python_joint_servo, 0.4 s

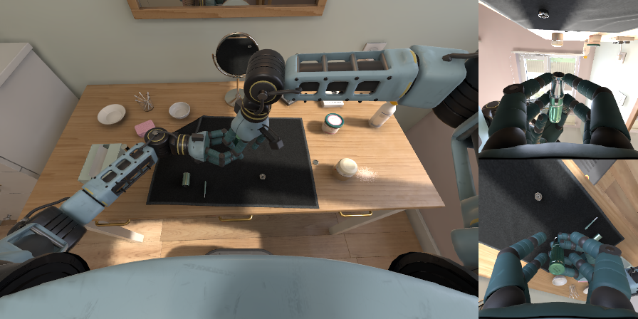R joints 95 27 -99 109 -89 74 132, 411 -12 182, 4 14 -99, -64 76 8, 34, tips 19 -25 131, 19 25 131, -19 25 131, -19 -25 131. L joints 21 35 -42 88 -53 59 -2, 433 12 132, -3 -99 -10, 100 -2 -3, 13, tips 18 15 130, 19 -15 131, -19 -19 130, -19 14 130. Torso joints 685. Base. Head 0 60. Camera 120 0 617, 49 0 -87, 0 -100 0
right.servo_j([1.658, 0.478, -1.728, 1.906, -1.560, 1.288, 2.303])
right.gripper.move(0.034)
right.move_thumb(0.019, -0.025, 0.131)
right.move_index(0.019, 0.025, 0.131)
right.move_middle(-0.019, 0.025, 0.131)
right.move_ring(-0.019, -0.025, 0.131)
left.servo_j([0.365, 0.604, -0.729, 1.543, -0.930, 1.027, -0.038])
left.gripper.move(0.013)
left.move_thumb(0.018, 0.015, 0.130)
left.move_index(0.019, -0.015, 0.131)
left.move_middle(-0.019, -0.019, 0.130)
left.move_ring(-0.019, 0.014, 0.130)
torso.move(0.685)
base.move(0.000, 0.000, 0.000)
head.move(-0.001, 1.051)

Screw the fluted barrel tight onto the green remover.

right.servo_j([1.648, 0.490, -1.722, 1.889, -1.559, 1.300, 1.806])
right.gripper.move(0.032)
right.move_thumb(0.019, -0.022, 0.131)
right.move_index(0.019, 0.023, 0.131)
right.move_middle(-0.019, 0.022, 0.131)
right.move_ring(-0.019, -0.023, 0.131)
left.gripper.move(0.000)
left.move_thumb(0.019, 0.000, 0.123)
left.move_index(0.020, 0.012, 0.117)
left.move_middle(-0.019, 0.015, 0.111)
left.move_ring(-0.018, -0.013, 0.115)
head.move(-0.002, 1.051)
